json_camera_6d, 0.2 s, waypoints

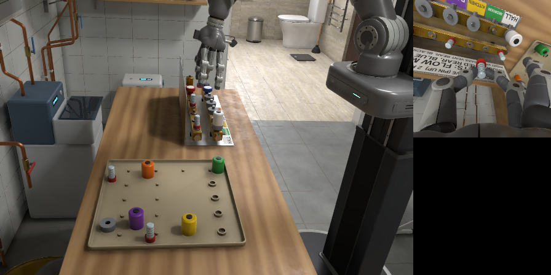R -20 -225 1386, -27 91 33, 33 41 -85, 11, tips 0 -20 175, 30 95 176, 0 14 177, -30 95 176. Base. Camera 677, 6 -88 -47
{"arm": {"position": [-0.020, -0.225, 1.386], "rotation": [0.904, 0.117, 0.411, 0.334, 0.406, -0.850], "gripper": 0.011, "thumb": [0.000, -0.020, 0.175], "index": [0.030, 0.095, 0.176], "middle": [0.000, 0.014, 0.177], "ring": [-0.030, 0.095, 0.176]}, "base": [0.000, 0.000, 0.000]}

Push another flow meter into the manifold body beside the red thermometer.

{"arm": {"position": [-0.030, -0.249, 1.434], "rotation": [0.905, 0.117, 0.409, 0.331, 0.410, -0.850], "gripper": 0.000, "thumb": [0.000, 0.004, 0.164], "index": [0.030, 0.095, 0.176], "middle": [0.000, -0.022, 0.157], "ring": [-0.030, 0.095, 0.176]}, "base": [0.000, 0.000, 0.000]}
